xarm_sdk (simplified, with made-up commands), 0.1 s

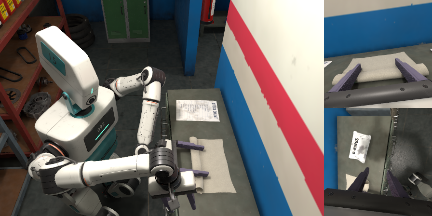R 593 -180 113, 22 11 -97, -86 -43 -25, 61. L 585 77 22, 87 43 -25, 44 -90 2, 116. Base. Camera 694 -540 914, -31 65 -70, 90 43 0
right.set_servo_cartesian([593.1, -179.6, 113.2, -165.5, 0.1, -63.3])
right.set_gripper_position(402)
left.set_servo_cartesian([584.7, 77.0, 22.4, 176.1, -75.3, 30.1])
left.set_gripper_position(772)
base.move(0.0, 0.0, 0.0)

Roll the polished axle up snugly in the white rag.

right.set_servo_cartesian([593.6, -179.7, 112.9, -165.6, 0.1, -63.3])
left.set_servo_cartesian([615.1, 92.7, 13.4, 178.0, -74.9, 28.1])
